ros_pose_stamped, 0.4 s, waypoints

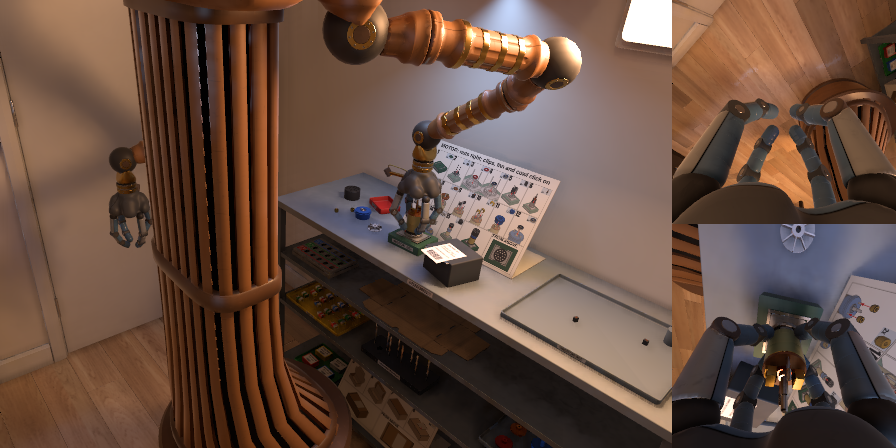R 494 -123 869, 0 0 -100, 87 -49 0, 45, tips 0 -33 178, 33 0 178, 0 32 178, -32 0 177. L -115 559 702, 0 0 -100, 99 17 0, 30, tips 0 25 179, 24 0 179, 0 -25 179, -25 0 179. Base. Camera -652 -1023 1589, 60 66 -45, 76 -65 5
right_pose: {position: {x: 0.4937, y: -0.1234, z: 0.8691}, orientation: {x: 0.863, y: 0.505, z: 0.000, w: 0.000}}
right_gripper: {position: 0.0452}
right_thumb: {thumb_x: 0.0000, thumb_y: -0.0328, thumb_z: 0.1775}
right_index: {index_x: 0.0329, index_y: 0.0002, index_z: 0.1776}
right_middle: {middle_x: 0.0004, middle_y: 0.0321, middle_z: 0.1775}
right_ring: {ring_x: -0.0319, ring_y: -0.0003, ring_z: 0.1773}
left_pose: {position: {x: -0.1148, y: 0.5588, z: 0.7017}, orientation: {x: -0.643, y: -0.766, z: 0.000, w: 0.001}}
left_gripper: {position: 0.0302}
left_thumb: {thumb_x: 0.0000, thumb_y: 0.0250, thumb_z: 0.1786}
left_index: {index_x: 0.0245, index_y: 0.0000, index_z: 0.1789}
left_middle: {middle_x: 0.0000, middle_y: -0.0248, middle_z: 0.1790}
left_ring: {ring_x: -0.0248, ring_y: 0.0000, ring_z: 0.1790}
base: {forward: 0.0000, left: 0.0000, turn_left: 0.000}

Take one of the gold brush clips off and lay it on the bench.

right_pose: {position: {x: 0.4943, y: -0.1233, z: 0.8697}, orientation: {x: 0.777, y: 0.630, z: -0.001, w: 0.000}}
right_gripper: {position: 0.0298}
right_thumb: {thumb_x: 0.0000, thumb_y: -0.0238, thumb_z: 0.1736}
right_index: {index_x: 0.0178, index_y: 0.0001, index_z: 0.1706}
right_middle: {middle_x: 0.0005, middle_y: 0.0169, middle_z: 0.1714}
right_ring: {ring_x: -0.0177, ring_y: -0.0001, ring_z: 0.1711}
left_pose: {position: {x: -0.1148, y: 0.5589, z: 0.7015}, orientation: {x: -0.643, y: -0.766, z: 0.000, w: 0.000}}
left_gripper: {position: 0.0303}
left_thumb: {thumb_x: 0.0000, thumb_y: 0.0245, thumb_z: 0.1794}
left_index: {index_x: 0.0245, index_y: 0.0000, index_z: 0.1792}
left_middle: {middle_x: 0.0000, middle_y: -0.0245, middle_z: 0.1792}
left_ring: {ring_x: -0.0244, ring_y: 0.0000, ring_z: 0.1792}
base: {forward: 0.0000, left: 0.0001, turn_left: 0.000}
